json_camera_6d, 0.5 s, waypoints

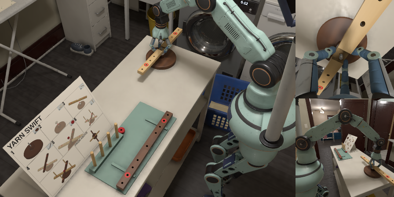R 68 -281 1705, -1 67 74, -85 -39 35, 38, tips 0 -34 147, 22 12 145, -19 12 146. Base. Camera 1182, 0 -65 -76
{"arm": {"position": [0.068, -0.281, 1.705], "rotation": [-0.521, 0.628, -0.578, -0.854, -0.390, 0.345], "gripper": 0.038, "thumb": [0.000, -0.034, 0.147], "index": [0.022, 0.012, 0.145], "middle": [-0.019, 0.012, 0.146]}, "base": [0.000, 0.000, 0.000]}

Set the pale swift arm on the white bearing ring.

{"arm": {"position": [0.068, -0.278, 1.709], "rotation": [-0.521, 0.628, -0.578, -0.854, -0.390, 0.345], "gripper": 0.036, "thumb": [0.000, -0.035, 0.147], "index": [0.022, 0.011, 0.145], "middle": [-0.018, 0.012, 0.146]}, "base": [0.000, 0.000, 0.000]}
